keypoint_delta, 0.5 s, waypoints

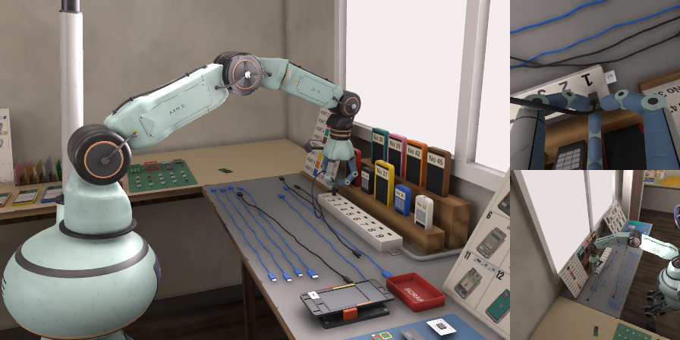R 219 454 1326, -9 99 7, 52 -1 85, 17, tips 0 -17 133, 15 8 132, -14 8 133. Base. Camera 515, -1 29 96, 100 4 0

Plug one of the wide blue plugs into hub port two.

R500486500498500496502500504t500500500i501500500m500500500 B500500500
